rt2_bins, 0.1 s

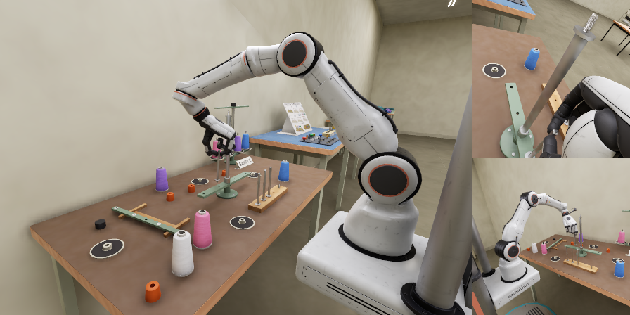R 666 -48 192, 14 -9 -99, -57 -82 -1, 0, tips 25 52 154, 26 77 157, 10 64 89, -15 61 80, -31 60 72. Base. Camera -11 640 458, 62 -73 -27, -76 -65 3

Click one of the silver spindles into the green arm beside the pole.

0 128 127 126 126 130 128 255 128 128 128 128 128 128 128 128 128 128 128 128 128 128 128 128 128 128
